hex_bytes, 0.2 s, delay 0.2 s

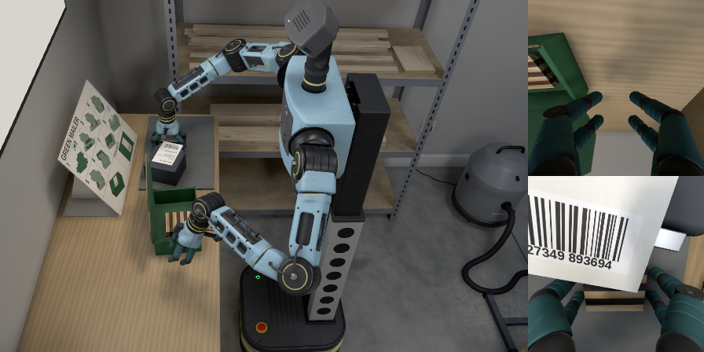R -283 1301 1449, 0 100 0, -100 0 2, 88, tips 18 -52 131, 19 53 131, -19 53 131, -19 -54 131. L -176 1199 875, -42 91 -3, 7 0 -100, 35, tips 19 25 131, 19 -26 131, -19 -25 131, -19 26 131. Base. Camera 1324, 4 70 71, 100 -6 0

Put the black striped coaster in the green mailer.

8008008008008008006FA8018DA7FB8006B37E28006AC7E380092E7F0800800800800800800AF6800800800800800800800800800800800800800800800
